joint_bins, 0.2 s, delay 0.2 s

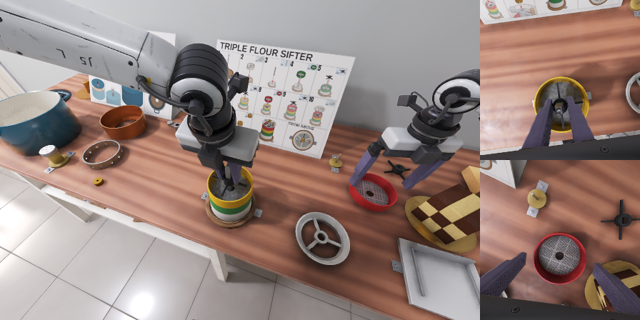R joints 102 63 -110 97 -86 81 -144, 464 -362 867, 0 -1 -100, -4 -100 1, 128. L joints 122 20 -116 115 -81 62 -108, 419 39 934, 23 -7 -97, -30 -95 0, 27. Torso joints 320. Base. Camera 149 3 1287, 67 3 -74, 4 -100 0

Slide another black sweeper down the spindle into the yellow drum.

128 128 128 128 128 128 128 255 125 127 126 128 124 126 130 43 128 128 128 128
